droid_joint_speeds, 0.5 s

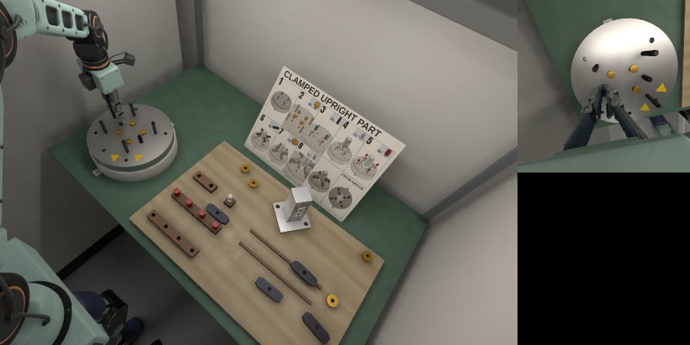R joints -40 46 2 80 -3 54 43, 469 389 123, 1 0 -100, 0 -100 0, 11. Torso joints 441. Base. Camera 203 -291 821, 48 27 -83, 64 -76 12

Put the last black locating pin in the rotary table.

[0.00, 0.03, 0.00, 0.00, 0.00, -0.04, 0.00, 1.00, 0.000, 0.000, 0.000, 0.000]
